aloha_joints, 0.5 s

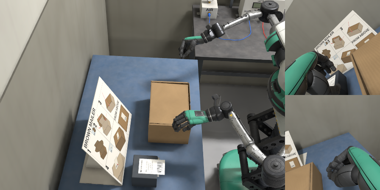R joints 65 90 -61 127 55 -34 104, 529 -256 230, 40 68 -62, 86 -51 -1, 0, tips 14 44 123, 22 53 126, 4 50 125, -12 51 122, -27 53 109. L joints 76 61 -79 131 9 -78 79, 538 184 179, 50 13 -85, -86 -5 -51, 34, tips 15 -24 124, 21 -71 125, 4 -74 125, -13 -73 121, -27 -75 109. Torso joints 238. Base. Camera 641 1222 1433, 5 -70 -71, -100 -7 1
[1.318, 1.071, -1.382, 2.290, 0.157, -1.366, 1.383, 0.36, 0.015, -0.024, 0.124, 0.021, -0.071, 0.125, 0.004, -0.074, 0.125, -0.013, -0.073, 0.121, -0.027, -0.075, 0.109, 1.138, 1.577, -1.056, 2.211, 0.959, -0.590, 1.823, 0.00, 0.014, 0.044, 0.123, 0.022, 0.053, 0.126, 0.004, 0.050, 0.125, -0.012, 0.051, 0.122, -0.027, 0.053, 0.109, 0.238, 0.000, 0.000, 0.000]

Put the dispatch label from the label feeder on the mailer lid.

[1.116, 1.422, -1.377, 2.202, -0.338, -0.848, 1.775, 0.38, 0.015, -0.020, 0.124, 0.021, -0.073, 0.125, 0.004, -0.073, 0.125, -0.013, -0.074, 0.121, -0.027, -0.076, 0.109, 1.137, 1.575, -1.057, 2.209, 0.959, -0.590, 1.822, 0.00, 0.015, 0.045, 0.122, 0.022, 0.051, 0.125, 0.004, 0.050, 0.125, -0.012, 0.051, 0.122, -0.027, 0.053, 0.109, 0.238, 0.000, 0.000, 0.000]
